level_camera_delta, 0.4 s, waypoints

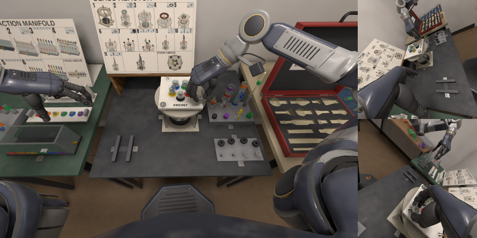R 77 374 332, 0 100 0, -98 0 -19, 16, tips 15 31 124, 24 61 125, 6 63 125, -10 42 56, -22 42 51. L -321 326 240, 0 100 0, -86 1 -51, 96, tips 15 11 123, 24 -105 124, 6 -105 125, -10 -40 66, -22 -39 59. Base. Camera 570, 0 84 54, 100 0 0

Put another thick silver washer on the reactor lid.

R500506498500500500485t501511497i499494498m500495498r500499501l501499501 L500500500t500500500i500500501m500500500r500500499l500500500
